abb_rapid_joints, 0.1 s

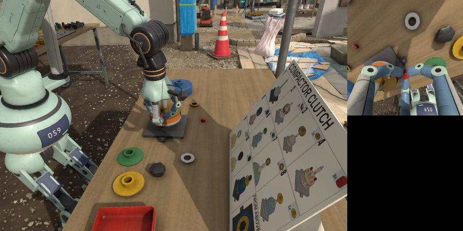R joints 0 31 85 6 56 131, 536 20 99, -2 9 -100, -71 -70 -5, 11, tips 0 -14 132, 11 6 133, -12 7 133. Torso joints 216. Base. Camera 838 -500 480, -38 76 -52, 91 41 -6
MoveAbsJ [0.2,30.5,84.8,6.2,55.8,131.3], vmax, fine, tool0;
g_MoveTo 10.6;
Set_thumb [0.0,-13.5,131.9];
Set_index [10.8,5.7,132.7];
Set_middle [-12.3,7.2,132.6];
Set_torso [215.6];
Set_base [0.0,0.0,0.0];

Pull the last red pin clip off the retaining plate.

MoveAbsJ [2.9,32.2,82.9,6.9,55.5,136.7], vmax, fine, tool0;
g_MoveTo 0.0;
Set_thumb [0.0,-11.3,130.9];
Set_index [4.8,4.7,128.7];
Set_middle [-7.3,5.2,129.5];
